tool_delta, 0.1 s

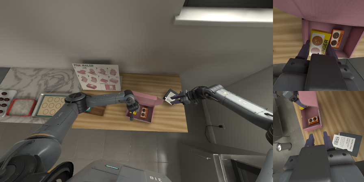R 286 729 205, -67 74 -3, 24 26 94, 35. L -19 843 166, 3 99 12, 95 1 -31, 57. Base. Head 12 69. Camera 974, 0 93 36, 100 0 0

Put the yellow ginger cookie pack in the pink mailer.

R500500501 L500517500500501492499 B500500500 E501500
